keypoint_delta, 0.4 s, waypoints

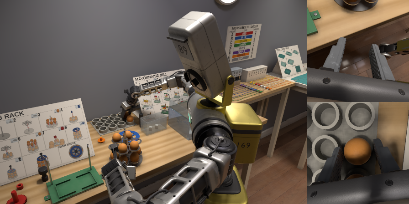R -175 694 1347, -34 88 33, 69 0 72, 51. L -113 630 714, 3 69 72, 100 0 -3, 40. Base. Camera 1617, 0 41 91, 100 0 0

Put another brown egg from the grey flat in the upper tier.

R500499500506500506494500494
